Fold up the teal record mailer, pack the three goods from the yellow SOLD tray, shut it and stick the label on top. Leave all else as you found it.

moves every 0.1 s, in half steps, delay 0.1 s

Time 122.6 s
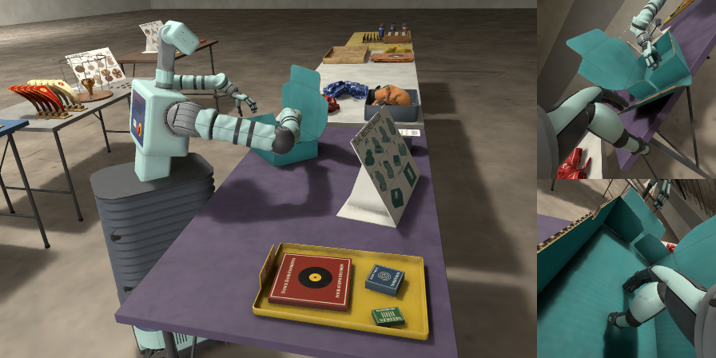C526 R510671674500600501486499599049t513510604i518570606m503574605e506623579 L467652752529594483420534550062t513499605i518426606m503423605e366612767

L509516475497502497500t500490500i500504500m500505500e504514500
L519504458498500495500t500494500i500503500m500505500
L527496444498500495500t500496500i500503500m500501500
L529492441497502497500t501483497i500511498m500507499
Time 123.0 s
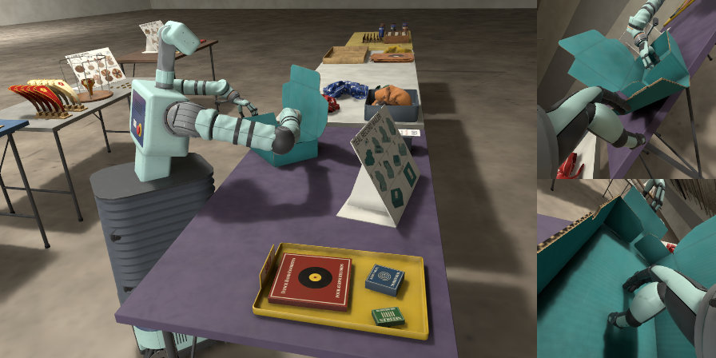C526 R510671674500600501486499599049t513510604i518570606m503574605e506623579 L471654744532593481422538550045t513490605i517433605m504431605e368615767

L528490442498504499500t502470493i500519496m500511498
L526486446499508497500t500503500i501496500m500501500
L527480451497508497500t499514502m500496501
L526478452497510497500m500493502
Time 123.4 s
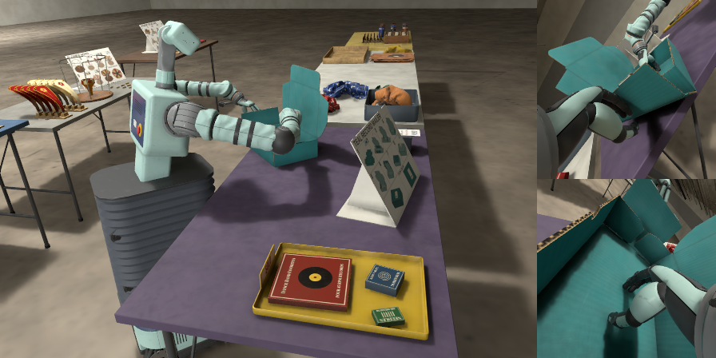C526 R510671674500600501486499599049t513510604i518570606m503574605e506623579 L476652734533592478424540552026t514477603i517440604m503436604e373616767

L526478452498514495500m500496501
L528482451497518497500m500499500
L528488451498520499500i500497501e553516493
L530490452500524500500m500501500
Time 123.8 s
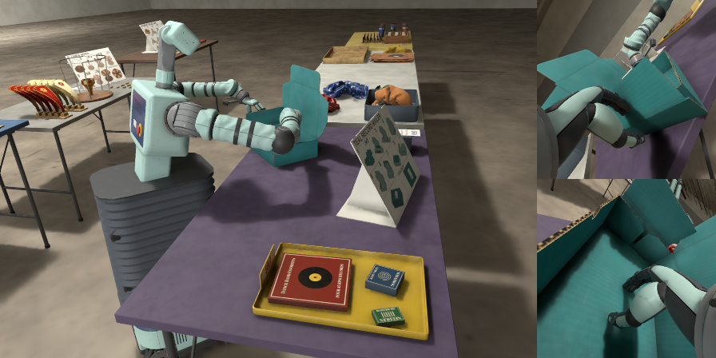C526 R510671674500600501486499599049t513510604i518570606m503574605e506623579 L483648722532591472433542561044t513489604i518434605m503432605e384620766

L530494452502526501500
L530510452504524502500
L529524456506522505500
L519528471509518509500i501497500
